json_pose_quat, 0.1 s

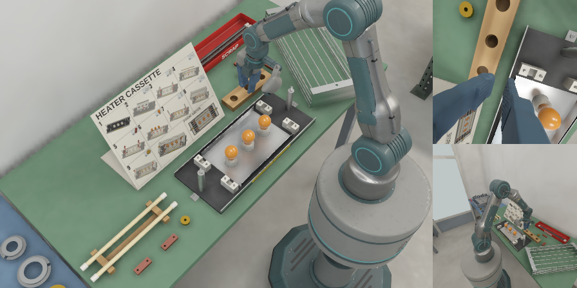R 526 -17 110, 7 2 -100, -100 -3 -7, 18. Base. Camera -171 858 1347, 41 -41 -82, -72 -69 -2
{"arm": {"position": [0.526, -0.017, 0.110], "rotation": [0.031, -0.716, 0.697, -0.019], "gripper": 0.018}, "base": [0.000, 0.000, 0.000]}

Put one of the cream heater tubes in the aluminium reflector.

{"arm": {"position": [0.515, 0.051, 0.110], "rotation": [0.031, -0.716, 0.697, -0.012]}}
